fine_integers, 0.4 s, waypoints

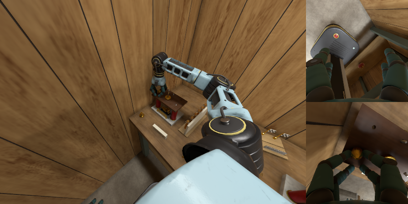R 479 -431 933, 0 0 -100, -89 -46 0, 20, tips 19 -18 130, 19 18 131, -19 13 130, -19 -13 130. L 240 171 709, 11 -37 -92, 67 -65 34, 112, tips 19 66 131, 19 -66 131, -19 -66 131, -19 66 131. Base. Head -42 45. Camera 112 -56 1374, 53 -47 -71, -67 -74 0
47887,-43121,93332,-26812,16299,29,1987,1858,-1778,13048,1857,1830,13088,-1857,1312,13022,-1857,-1323,13023,23959,17066,70932,25446,10249,-560,11170,1857,6608,13105,1857,-6607,13105,-1857,-6607,13105,-1857,6612,13102,0,0,0,-7314,7838

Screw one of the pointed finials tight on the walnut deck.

49228,-42974,93298,-19191,24815,53,276,1855,-168,12513,1857,-572,12076,-1857,-588,12122,-1857,577,12123,23949,17069,70939,25442,10248,-566,11170,1857,6610,13104,1857,-6607,13105,-1857,-6607,13105,-1857,6614,13102,3,1,0,-7315,7834
